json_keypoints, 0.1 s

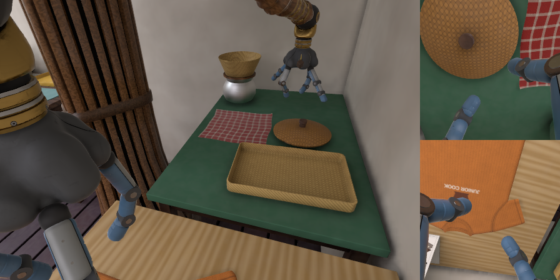R 728 -254 303, 0 0 -100, 0 100 0, 66, tips 0 -47 179, 146 0 157, 0 38 179, -146 0 157. L 417 629 181, -1 0 -100, -20 -98 1, 62, tips 0 47 179, 146 0 158, 0 -35 179, -146 0 158. Base. Camera 975 -224 565, -69 49 -54, 60 80 -6
{"right": {"points": [728.0, -254.0, 422.8, 727.7, -296.9, 302.8, 727.8, -211.1, 302.8], "thumb": [0.0, -47.4, 178.9], "index": [145.6, 0.0, 157.4], "middle": [0.0, 38.1, 179.0], "ring": [-145.6, 0.0, 157.4]}, "left": {"points": [418.2, 629.9, 300.7, 408.9, 589.1, 181.0, 425.2, 669.8, 180.5], "thumb": [0.0, 46.7, 179.2], "index": [145.7, 0.2, 157.9], "middle": [-0.4, -35.3, 179.3], "ring": [-146.0, 0.3, 157.6]}, "base": [0.0, 0.0, 0.000]}

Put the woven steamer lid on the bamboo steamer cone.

{"right": {"points": [727.9, -254.0, 422.8, 727.7, -290.7, 302.8, 727.7, -217.2, 302.8], "thumb": [0.0, -39.9, 178.4], "index": [146.2, 0.0, 156.9], "middle": [0.0, 33.8, 177.6], "ring": [-146.2, 0.0, 156.9]}, "left": {"points": [452.5, 624.1, 275.4, 445.1, 590.1, 155.5, 459.0, 658.0, 155.4], "thumb": [0.0, 35.7, 179.2], "index": [145.6, 0.2, 157.9], "middle": [-0.4, -32.6, 179.3], "ring": [-146.1, 0.3, 157.8]}, "base": [0.0, -0.1, 0.000]}
